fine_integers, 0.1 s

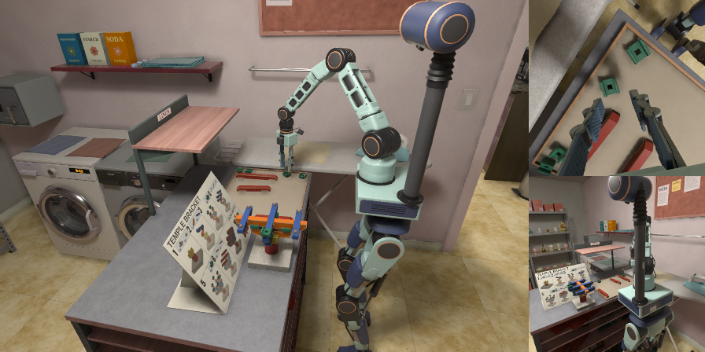R 440 -246 84, 0 1 -100, -80 60 0, 46. Base. Camera 182 1160 844, 22 -84 -50, -97 -24 -3
43984,-24595,8421,-13963,28114,69,4602,0,0,0

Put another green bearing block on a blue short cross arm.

44185,-26228,7992,-13655,28223,-80,4602,5,5,4
